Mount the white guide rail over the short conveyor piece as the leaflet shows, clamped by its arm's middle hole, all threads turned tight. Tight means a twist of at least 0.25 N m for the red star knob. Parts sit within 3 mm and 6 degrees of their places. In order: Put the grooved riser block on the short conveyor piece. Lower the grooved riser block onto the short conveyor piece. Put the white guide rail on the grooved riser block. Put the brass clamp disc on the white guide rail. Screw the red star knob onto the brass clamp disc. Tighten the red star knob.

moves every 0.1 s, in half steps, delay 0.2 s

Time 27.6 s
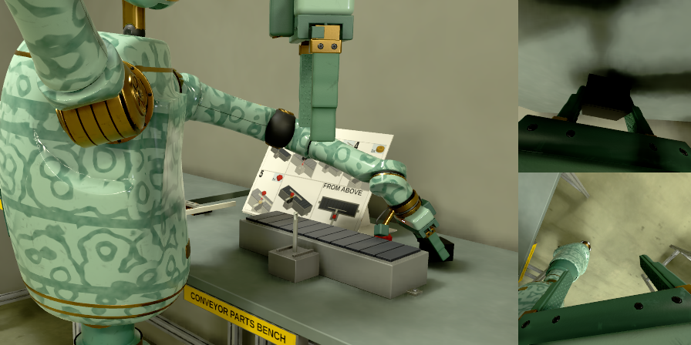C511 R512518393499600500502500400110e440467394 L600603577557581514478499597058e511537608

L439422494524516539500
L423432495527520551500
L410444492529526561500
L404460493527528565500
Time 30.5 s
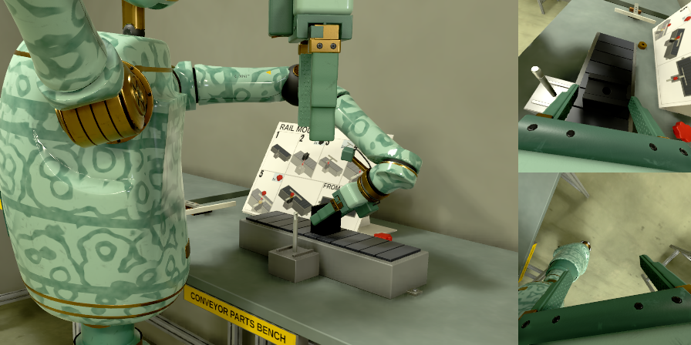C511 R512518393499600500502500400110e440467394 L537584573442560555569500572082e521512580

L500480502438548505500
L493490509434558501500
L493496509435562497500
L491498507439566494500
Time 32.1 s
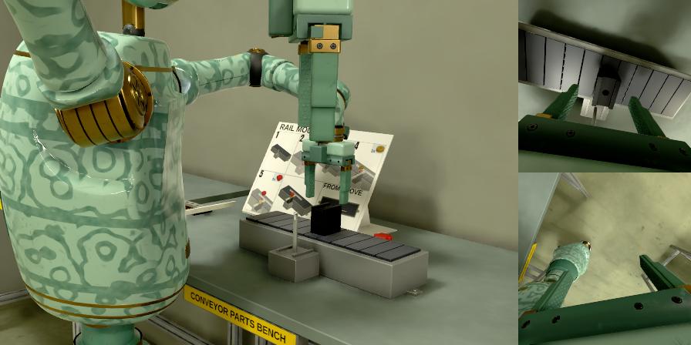C511 R512518393499600500502500400110e440467394 L536576573500600500572500431082e496504631

L500516498500498500488
L499534496
L499542496
L502538498
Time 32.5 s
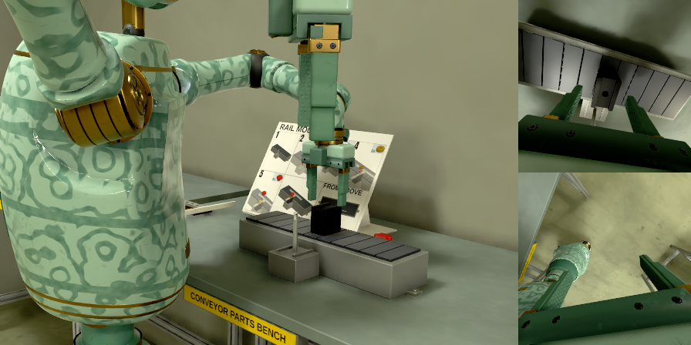C511 R512518393499600500502500400110e440467394 L536580573500600500572500431070e497506631

L500524498500502500500
hold
hold
hold
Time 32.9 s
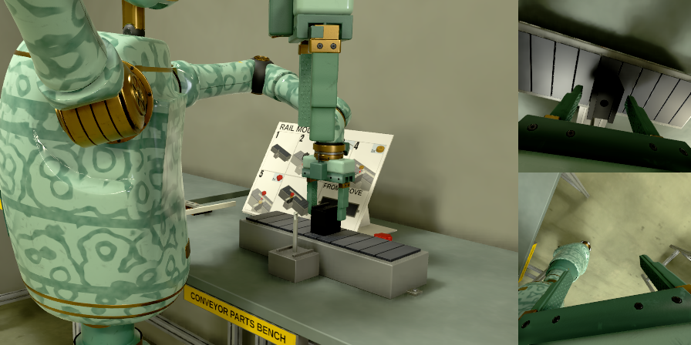C511 R512518393499600500502500400110e440467394 L536585572500600500572500430070e498508630

L500500500500500500460
L500500500500500500460
L498498500500500500460
L498498500500500500490
L500496500500500500490
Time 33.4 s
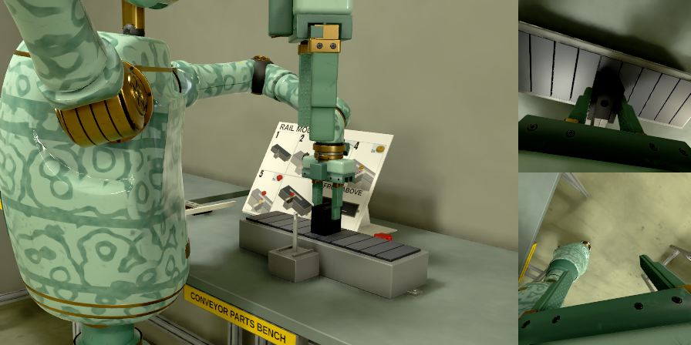C511 R512518393499600500502500400110e440467394 L536585572500600500572500430040e498509630

L500482500500500500490
L498462498
L487434492
L473410482500502500500
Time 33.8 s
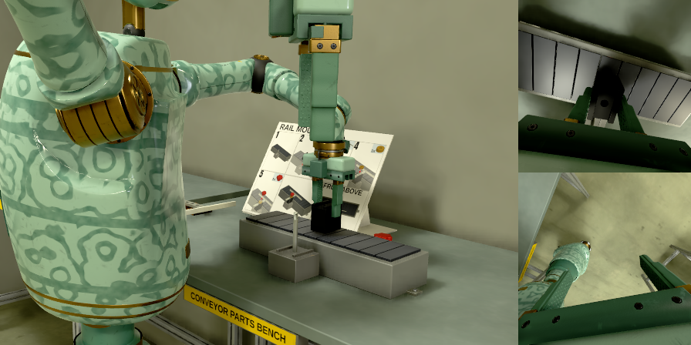C511 R512518393499600500502500400110e440467394 L536582572500600500572500430040e497507631

L453412464500506500500
L441430454500508500500
L453470464
L473506480500502502500
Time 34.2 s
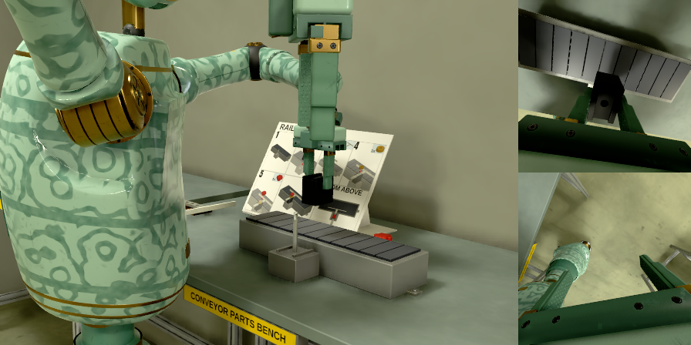C511 R512518393499600500502500400110e440467394 L527564566501600500569499428040e496498630

L489512491
hold
hold
hold
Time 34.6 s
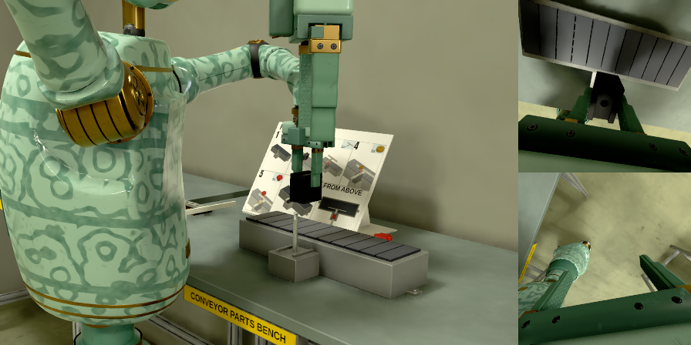C511 R512518393499600500502500400110e440467394 L524565563500600500569500427040e497499629

L488506486
L478514473
L475516467502500500500
L477514469
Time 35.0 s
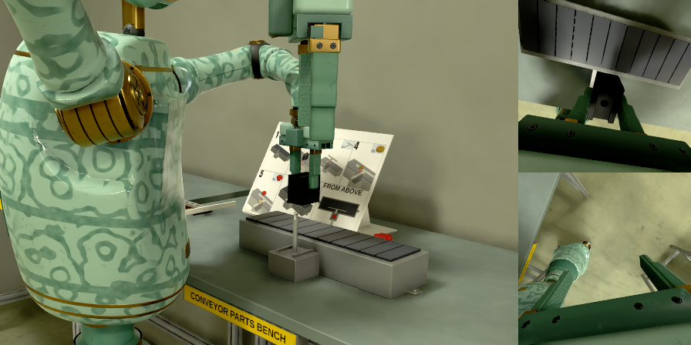C511 R512518393499600500502500400110e440467394 L522567561500600500569500427040e497499629

L485514482
L495514497
L498510500
L500506500
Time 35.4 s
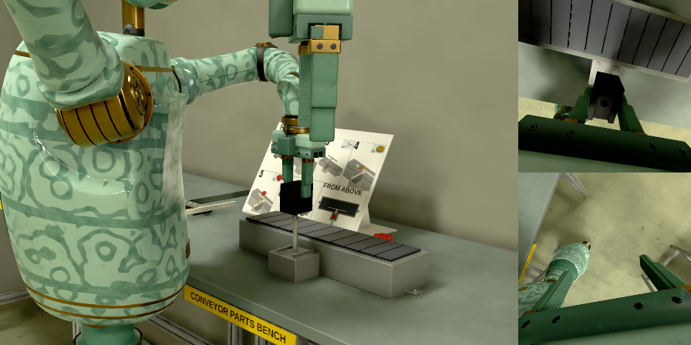C511 R512518393499600500502500400110e440467394 L519570556500600501569500427040e502501625

hold
hold
L498498500
hold
L498500500
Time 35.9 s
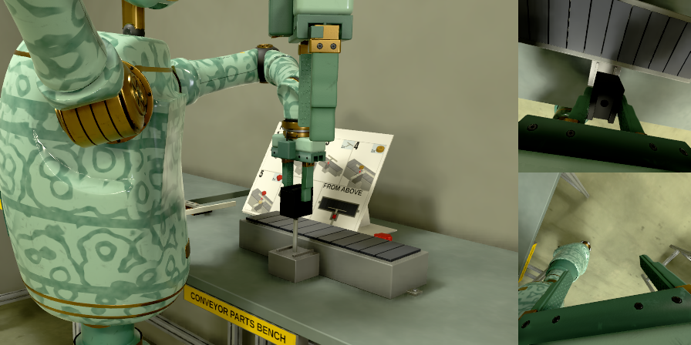C511 R512518393499600500502500400110e440467394 L519571556500600501569500427040e502501625

L500510500
L500522500
L500538500
L500550500
L500556500
